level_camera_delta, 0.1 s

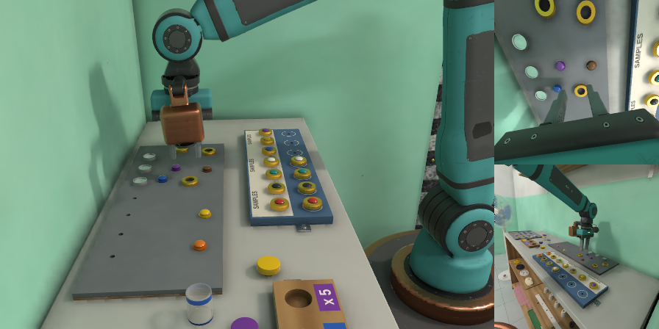R -127 343 810, -1 100 0, 100 1 9, 37. Camera 414, -1 42 91, 100 2 0

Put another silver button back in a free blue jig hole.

R439505485500498501500
